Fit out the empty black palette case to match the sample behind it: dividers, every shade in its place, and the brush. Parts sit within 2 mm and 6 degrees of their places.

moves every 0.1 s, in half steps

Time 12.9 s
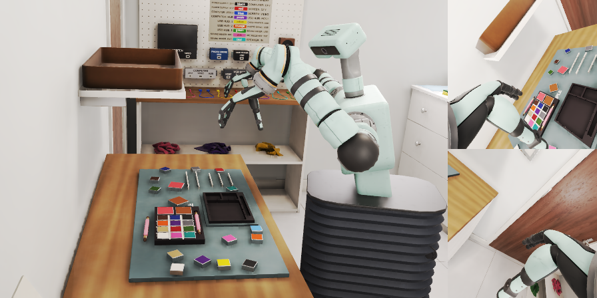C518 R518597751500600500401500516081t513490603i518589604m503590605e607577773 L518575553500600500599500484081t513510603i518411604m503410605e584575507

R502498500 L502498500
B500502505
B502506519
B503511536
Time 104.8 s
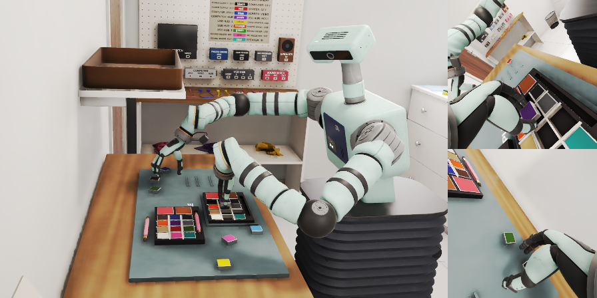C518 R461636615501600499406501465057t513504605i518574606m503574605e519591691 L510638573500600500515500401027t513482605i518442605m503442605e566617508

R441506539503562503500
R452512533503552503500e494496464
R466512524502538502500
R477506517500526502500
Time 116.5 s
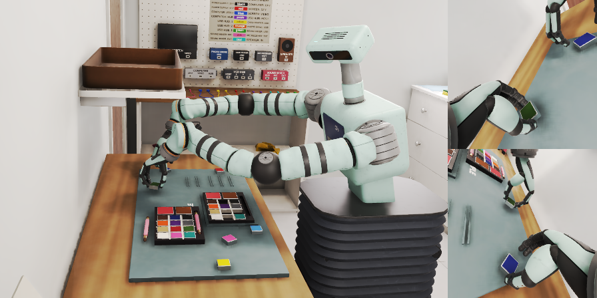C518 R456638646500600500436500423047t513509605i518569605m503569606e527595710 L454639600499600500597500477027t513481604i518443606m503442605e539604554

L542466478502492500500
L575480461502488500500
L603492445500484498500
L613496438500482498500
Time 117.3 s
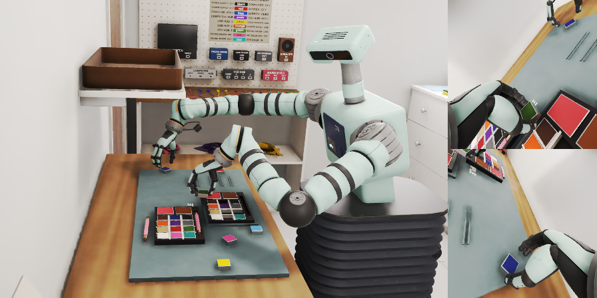C518 R456638646500600500436500423047t513509605i518569605m503569606e527595710 L497635577498600501600502501027t513481604i518443606m503442605e556617519

L612498441499480496500
L599502448499482496500
L583508457499486496500
L561512470499490496500
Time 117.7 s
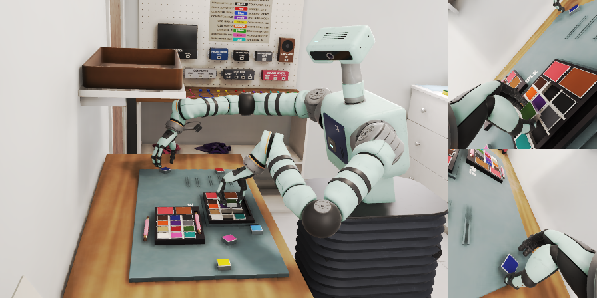C518 R456638646500600500436500423047t513509605i518569605m503569606e527595710 L516637567498600501599501513027t513481604i518443606m503442605e568616505

L541510481499494496500
L522506489
L507500496500498498500
Lt501494500i499505499
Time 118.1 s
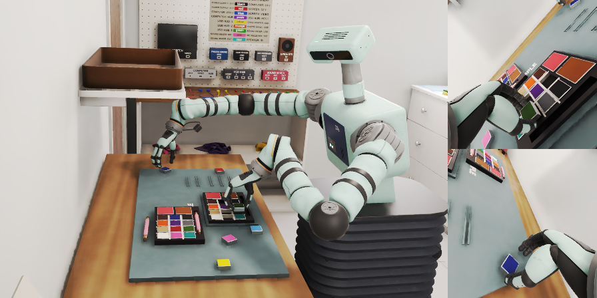C518 R456638646500600500436500423047t513509605i518569605m503569606e527595710 L520638565500600500599500515027t513481604i518443606m503442605e572615502

hold
hold
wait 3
L502498502
hold
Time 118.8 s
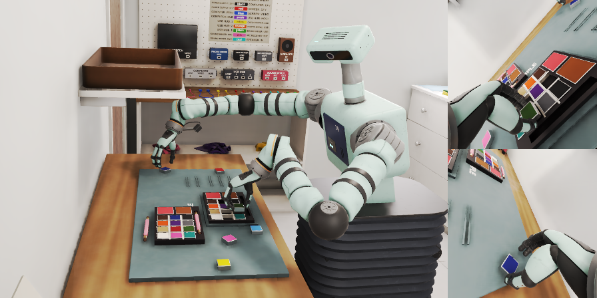C518 R456638646500600500436500423047t513509605i518569605m503569606e527595710 L520638565500600500599500515027t513482605i517443606m503442605e572615502

L502496502
hold
R502506502t500505500i500495500m500495500 L500500500502500500500
R502520502 L500506498507500496500
R502524500t500505500i500495500m500494500 L500506498507500494500
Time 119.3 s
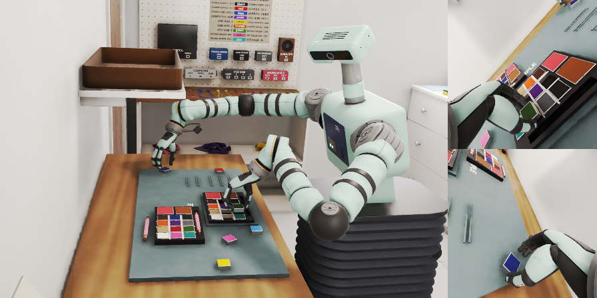C518 R456641646500600500436500423040t513513605i518565605m503565606e527597710 L520639565501600503599498515027t513482605i517443606m503442605e573616502

R502514500t500504500i500495500m500494500 L502504498
R502504500t500504500i500495500m500494500 L502500500498500502500
Rt500504500i500495500m500494500 L502498500495500505500
Rt500505500i500495500m500494500 L502498502495500505500
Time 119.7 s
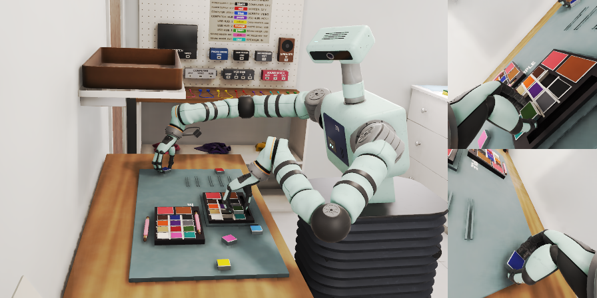C518 R456643646500600500436500423029t513517605i518559605m503558606e527598710 L520640565501600502599499515027t513482605i517443606m503442605e573617502

Rt500505500i500495500m500496500 L505500503495500503500
Rt500502499i500499500m500498499 L505500503495500503500
Rt500505498i500498499m500498498
Rt500506499 L502498502
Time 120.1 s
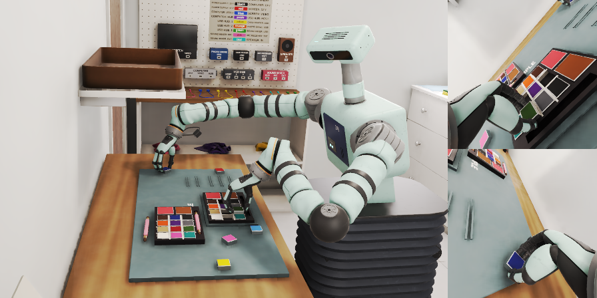C518 R456643646500600500436500423027t513517605i518557605m503557606e527598710 L520641565499600499599501515027t513482605i517443606m503442605e573617503

hold
Rt500505500
hold
hold
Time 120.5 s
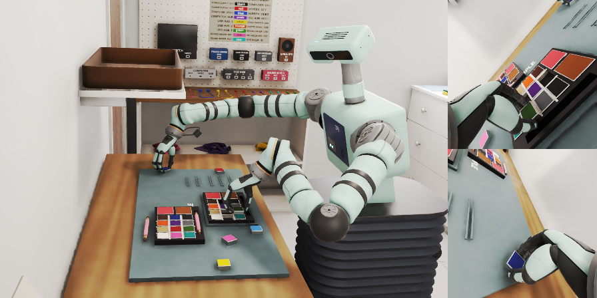C518 R456643646500600500436500423027t513518605i518557605m503557605e527598710 L520641565499600499599501515027t513482605i517443606m503442605e572617503

R502498502
hold
R502496502
hold
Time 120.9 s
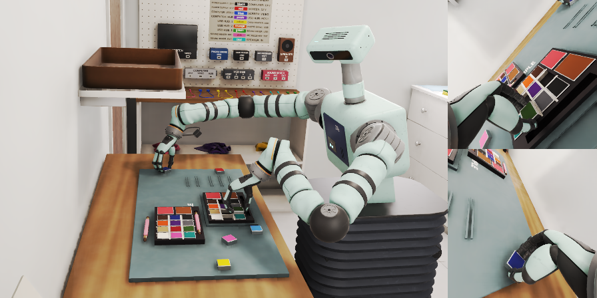C518 R456643646500600500436500423027t513518605i518558605m503557605e527598710 L520641565499600499599501515027t513482605i517443606m503442605e573617503

hold
R502480502 L502496500500506500500t500496499i500503499
R504462499 L502496500500512500500t500498500i500501500m500501500
R515460484500504500500 L502496500500510500500t500501500i500499500m500499500
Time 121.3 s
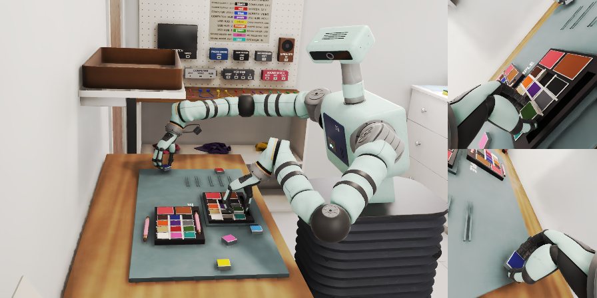C518 R456640646500600500436500423027t513518605i518558605m503557605e527596710 L520641565499600499599501511027t513482605i517443606m503442605e574617502

R530466467500510500500 Lt500501500i500499500m500498500
R551478442500518500500 Lt500502500i500498500m500497500
R568490420500526500500 Lt500502500i500497500m500497500
R577496410500530500500 Lt500505500i500494500m500495500
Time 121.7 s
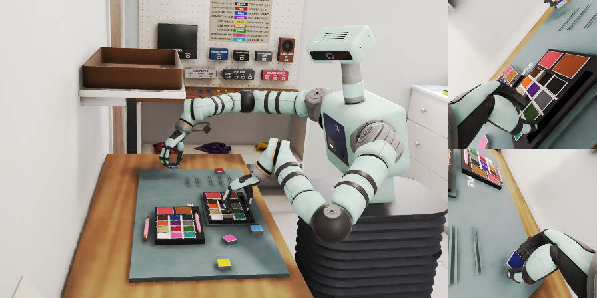C518 R466636634500600500427500432027t513518605i518558605m503557605e526592710 L520641565499600499600501509032t513484605i517440606m503439605e574617502

R580498407500530498500 L502496500t500508499i500491499m500491500
R578498407500530498500 L502484500500494500500t500506499m500494500
R578496407500530500500 L502472498500490500500i500496500
R578496409500530500500e473488414 L499472488500502500500t500501500
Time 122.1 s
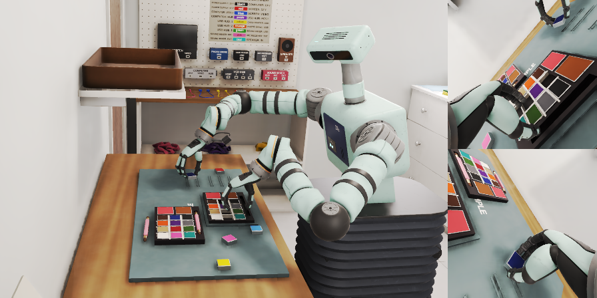C518 R483636613500600501413500451027t513518605i518558605m503557605e521591697 L520638564499600499599501513046t513491604i517432605m503432605e572615502

R578496409500530498500 L498478470500522500500t500499500
R578496407500530498500 L496486446500542500500t500499500
R578496409500530500500 L493494430500558500500e587506458
R571502421500526500500 L491496422500564500500e581506468
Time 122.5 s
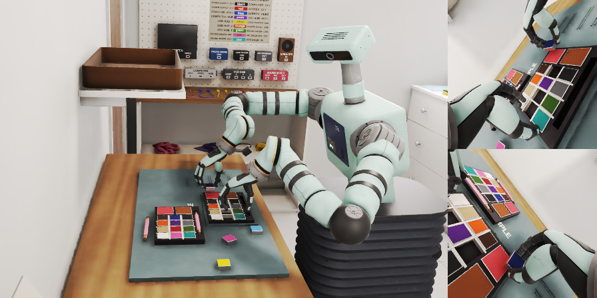C518 R499636593500600501404500472027t513518605i518558605m503557605e517587674 L518635554500600500599500484046t513490604i517431606m503432605e585614494

R558506436498522500500 L489496421500564500500e563502478
R540508457498516500500 L488498425500564500500e540500487
R525508474500510500500 L488500427500564500500e520502496
R514504489 L492506434500558500500
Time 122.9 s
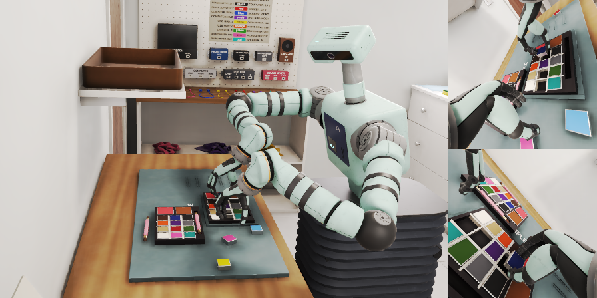C518 R508638582500600501401500484027t513518605i518558605m503557605e519586659 L515636536500600501579500439046t513490604i517431606m503432605e595614490

R505498497 L494512446498548502500
L496512462498534500500
L497506476498522500500
L499502488498512500500
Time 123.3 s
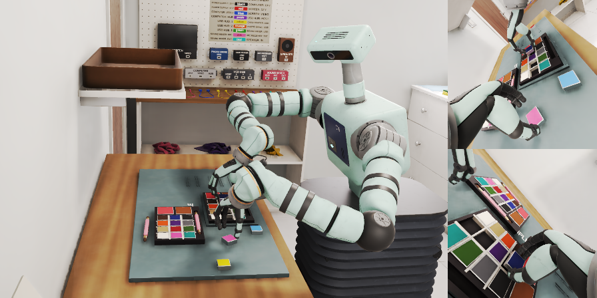C518 R509638581500600501401500484027t513518605i518558605m503557605e519586658 L514639527500600501560501420046t513490604i517431606m503432605e594615491

L502498498
R503496503500502500500
hold
hold
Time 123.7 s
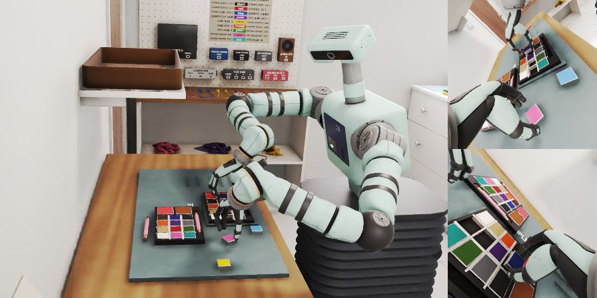C518 R509638581500600501401500485027t513518605i518558605m503557605e519586658 L514639526500600500558500419046t513490604i517431606m503432605e594614491

hold
hold
hold
R501498504 L501496504
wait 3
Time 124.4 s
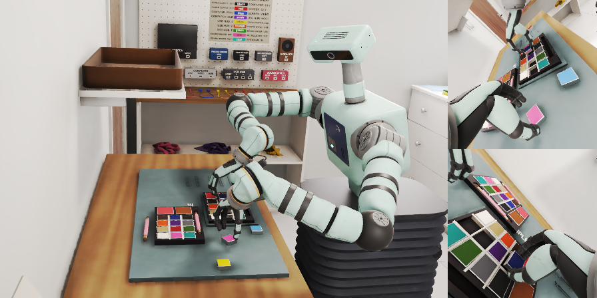C518 R509638581500600501401500485027t513518605i518558605m503557605e519586658 L514639526500600500558500419046t513490604i517431606m503432605e594614491

R500502502492498493500 L503512503t500495500i500505500m500505500
R498506502487496488500 L503526503
R498504502492496492500 L501520504t500495500i500505500m500505500
R500502502 L502508502t500496500i500506500m500505500
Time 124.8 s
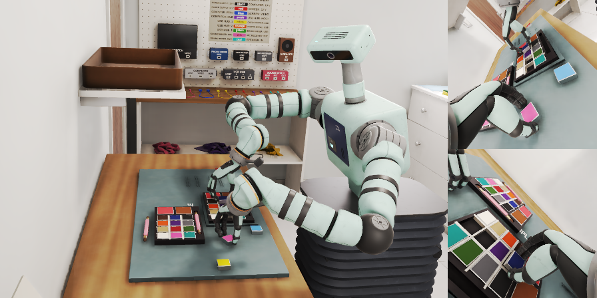C518 R509640581506600495402505483027t513518605i518558605m503557605e519589662 L514643527500600500558500419036t513485605i517437606m503437605e594617492

R502500502500500502500 Lt500496500i500506500m500505500
R502498502504500507500 L502498502t500496500i500506500m500505500
R502498502504500507500 Lt500496500i500506500m500505500
R504498501503500505500 Lt500501500i500507500m500505500
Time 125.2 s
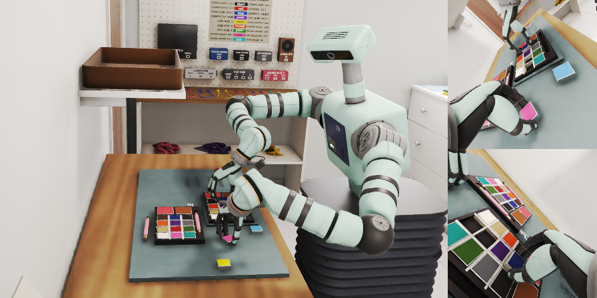C518 R509640581502600497401502483027t513518605i518558605m503557605e519589661 L514643526500600500558500419027t513483605i517443606m503443606e595617492

Lt500497499i500503499m500501499
Lt500494499i500503499
hold
Li500502499
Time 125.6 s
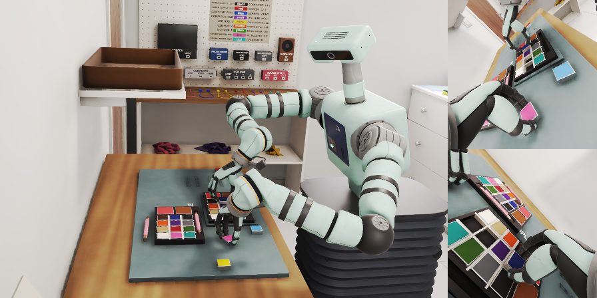C518 R509640581501600498402501483027t513518605i518558605m503557605e519589660 L514644526500600500558500419027t513483604i517444606m503442605e595617492

Rt500504499m500498500 L502494502t501495499
R500498502500494500500t500501500i500499500m500499500 L502478502
R500498502500488500500t500499500i500501500m500501500 L501462506500502500500
Rt500499500i500502500 L500460520500510500500
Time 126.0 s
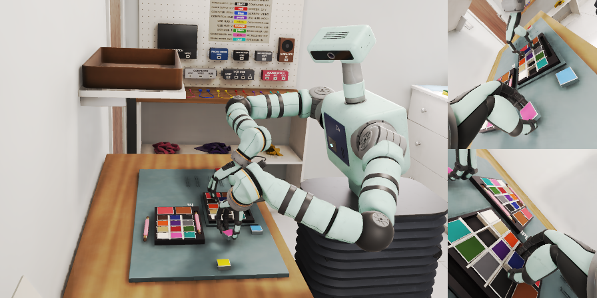C518 R509640581502600498403501478029t513517605i518558605m503558605e519589661 L514639527500600500557500418027t513482604i518443605m503442605e594615491

R503498503498496500500t500498500i500502500m500502500 L499466541500518500500
Rt500497500i500503500m500503500 L498480574500532500500e449506519
R500498502500500500500t500494500i500506500m500507500 L497492599500544500500e433516533
R500496502t500491499i500508500m500510500 L497500599500544500500e435516539
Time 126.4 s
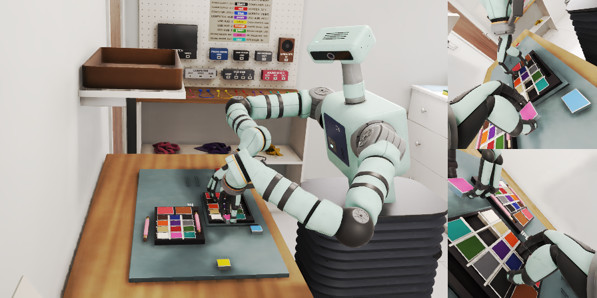C518 R509640581502600498403501477037t513513605i518563605m503562605e519590662 L513636544500600500534500406027t513482604i518443605m503442605e584615495

R502494502500502500500i500508500m501511500 L498506584500538500500
R504484501500508500500t500498500i500504500m501509500 L499508562500528502500
R503472505500512502500m500502500 L500506539500518502500
R501474522t500502500m500499500 L502502520
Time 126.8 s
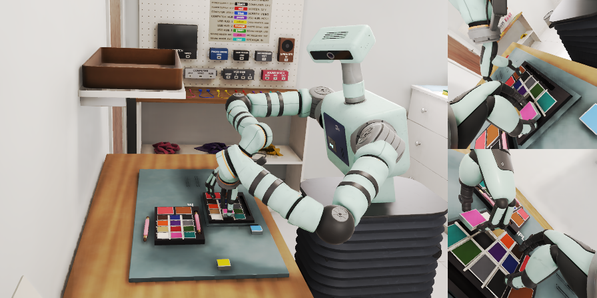C518 R509637582501600498402501482048t513509605i518568605m503571605e519587660 L513638556500600500515500401027t513482604i518443605m503442605e575617501

R498480548500498500500m500497500 L502500508502502500500
R495488581502494500500
R493494608502492500500
R493498620500492500500
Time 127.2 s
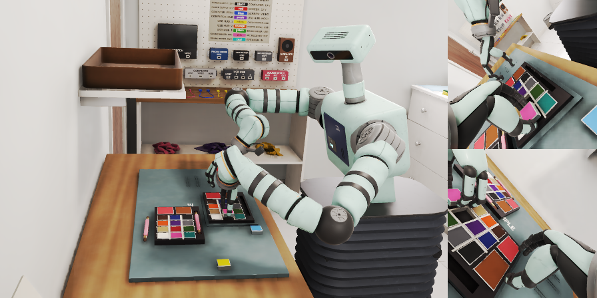C518 R507635601501600498402500478046t513510604i518568605m504569605e517585677 L513638556500600501515501401027t513482604i518443605m503442605e575617501

R494498622502492500500
R493498620502492500500
R491498621502490500500
R492498623502490500500
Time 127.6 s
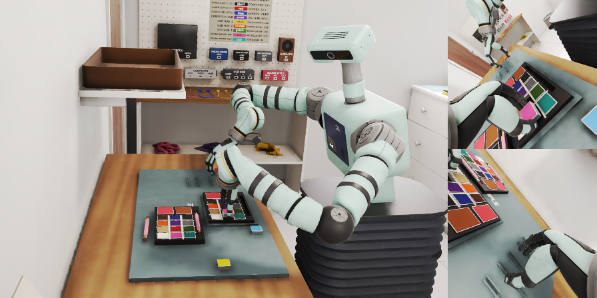C518 R506635624501600499404500472046t513510604i518568605m504569605e524585706 L513638556500600501515501401027t513482604i518443605m503442605e575617501

R493498620502492500500
R494504604502494502500 L502496502498500500500
R496510585502494502500
R497512560502496500500
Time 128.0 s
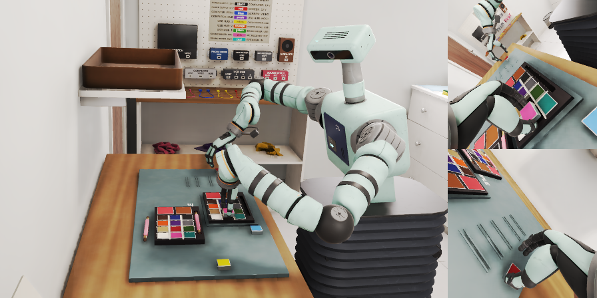C518 R504637647500600499406500467046t513510604i518568605m504569605e540582728 L513638556500600500515500401027t513482604i518443605m503442605e575617501

R498510539502498500500
R500504520
hold
hold
hold
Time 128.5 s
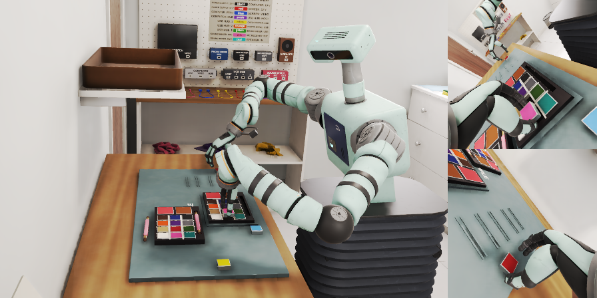C518 R504638652500600500406500466046t513510604i518568605m504569605e544581732 L513638556500600500515500401027t513482604i518443605m503442605e575617501

hold
hold
R502498498 L502498498
hold
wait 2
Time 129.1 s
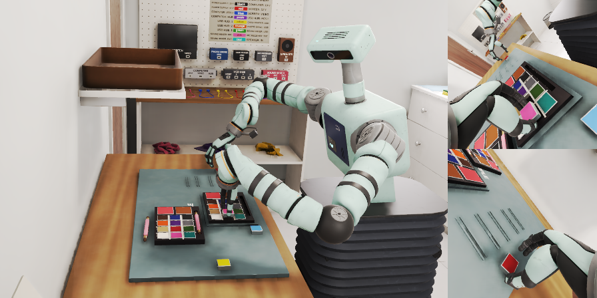C518 R504639652500600500406500466046t513510604i518568605m504569605e544581732 L512638556500600500515500401027t513482604i518443605m503442605e575617501

R502512500t500505500i499495500m500495500 L502502502497498497500
R500526500500498500500 L503508503492498493500
R500522500t500505500i500495500m500495500 L500506502
R502510500t500504500i500495500m500495500 L500502502
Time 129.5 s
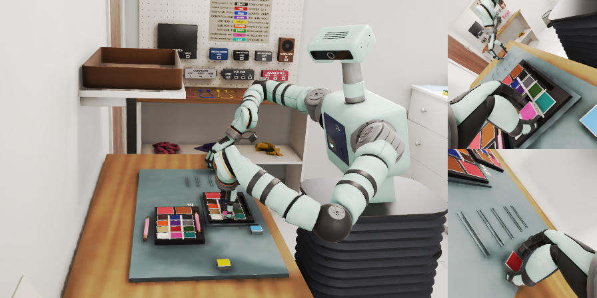C518 R504642652500600500406500465038t513514604i517564605m504564605e543584731 L513640556503600497516496401027t513482604i518443605m503442605e574617502

Rt500504500i500495500m500495500 L502500502502500502500
Rt500504500i500495500m500495500 L504498499505500505500
Rt500504500i500495500m500495500 L504498499504500507500
R502498502t500504500i500495500m500495500 L504500499503500505500
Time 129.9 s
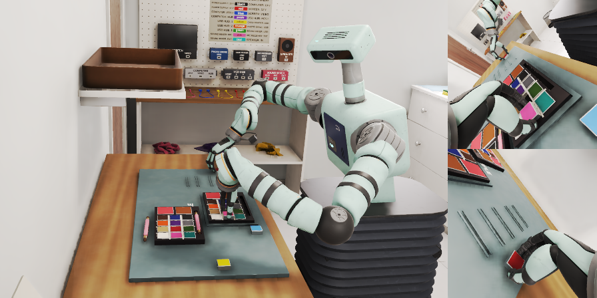C518 R504643652500600500406500465028t513518604i518558605m504558605e543584731 L513640556500600499516499401027t513482604i518443605m503442605e575618502

Rt500501500i500499500m500500499 L502500500
Rt500504499i500499499m500500499
hold
Rt500506499i500497499m500498500
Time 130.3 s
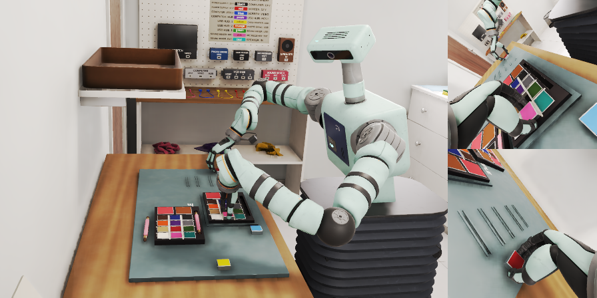C518 R504643652500600500406500465027t513518604i518558605m504558605e543584732 L513641556499600500516500401027t513482604i518443605m503442605e576619502

R502494500 Lt500497500
R502480500 L502498500500506502500t500499500i500501500
R502464498 L502498500500512502500t500501500i500499500m500499500
R504460481500502500500 L502496502500510500500t500501500i500498500m500498500
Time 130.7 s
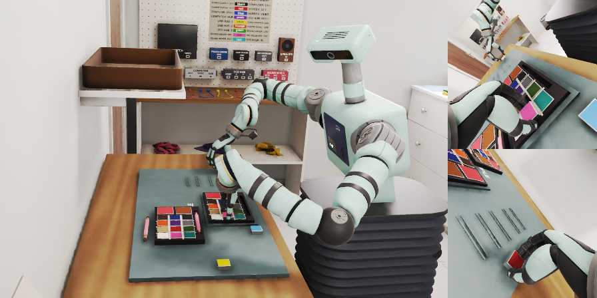C518 R504639651500600500406500465027t513519604i518558605m504558605e543582732 L513641556498600500511500401029t513483604i518442606m503442605e575619502

R507466456500504500500 Lt500502500i500498500m500497500
R509480420500506500500 Lt500503500i500497500m500497500
R511492389500506500500 Lt500505500i500493500m500494500
R514496376500508500500 Lt500503500
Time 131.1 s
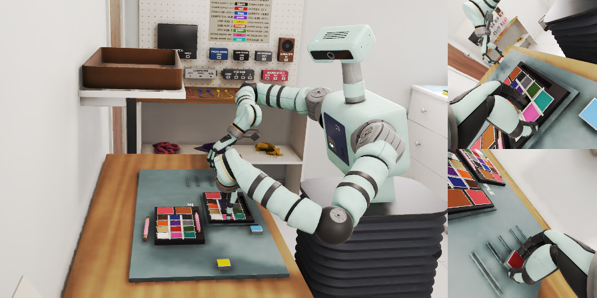C518 R505636632501600500405501469027t513519604i518558605m504558605e531585717 L513641556499600500510500400038t513487604i518437606m503436605e575619502

R516496376500508500500 L504496499500498500500
R516496376498508502500 L504484499500492500500
R516496376498508502500 L500472500500486500500
R514496378498508500500 L485470495500478500500
